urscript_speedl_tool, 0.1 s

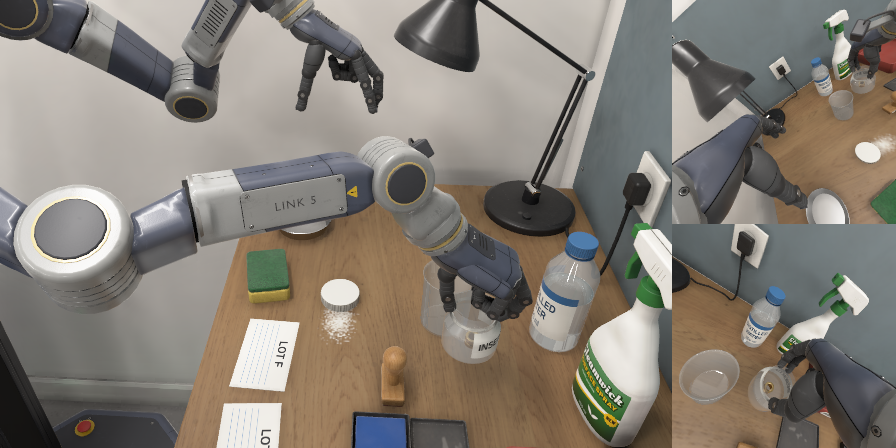R 176 520 525, 1 100 9, 99 0 -13, 46, tips 14 16 125, 25 77 126, 7 77 125, -10 40 61, -21 40 55. L 2 391 834, 3 99 -11, -100 3 7, 96, tips 15 9 124, 24 -102 126, 6 -102 125, -10 -40 66, -21 -39 59. Camera 654, 0 60 80, 100 0 0

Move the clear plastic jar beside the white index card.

speedl(in_tool([0.044, -0.137, -0.099, 0.19, -0.02, -1.19]), a=5) # right
rq_move(171) # right
set_thumb([-0.002, -0.033, 0.021]) # right
set_index([-0.002, 0.025, 0.010]) # right
set_middle([0.003, 0.017, 0.010]) # right
set_ring([0.000, 0.000, 0.000]) # right
set_little([0.000, 0.000, 0.000]) # right
speedl(in_tool([0.118, 0.063, 0.121, 0.14, 0.49, -0.04]), a=5) # left
rq_move(0) # left
set_thumb([0.000, 0.000, 0.000]) # left
set_index([0.000, 0.000, 0.000]) # left
set_middle([0.000, 0.000, 0.000]) # left
set_ring([0.000, 0.000, 0.000]) # left
set_little([0.000, 0.000, 0.000]) # left
